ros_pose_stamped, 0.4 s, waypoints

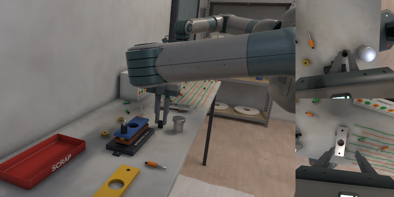R 470 -363 945, 0 0 -100, -6 -100 0, 84. L 504 -90 830, 0 1 -100, -99 16 0, 21. Base. Camera 381 786 1194, 20 -94 -29, -97 -22 6
right_pose: {position: {x: 0.4696, y: -0.3627, z: 0.9445}, orientation: {x: 1.000, y: -0.029, z: -0.002, w: 0.001}}
right_gripper: {position: 0.0840}
left_pose: {position: {x: 0.5038, y: -0.0905, z: 0.8299}, orientation: {x: -0.650, y: 0.760, z: 0.004, w: 0.001}}
left_gripper: {position: 0.0209}
base: {forward: 0.0000, left: 0.0000, turn_left: 0.000}

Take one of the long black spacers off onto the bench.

right_pose: {position: {x: 0.4697, y: -0.3626, z: 0.9445}, orientation: {x: 1.000, y: -0.029, z: -0.002, w: 0.001}}
left_pose: {position: {x: 0.5046, y: -0.0905, z: 0.8289}, orientation: {x: -0.650, y: 0.760, z: 0.000, w: 0.000}}
left_gripper: {position: 0.0379}
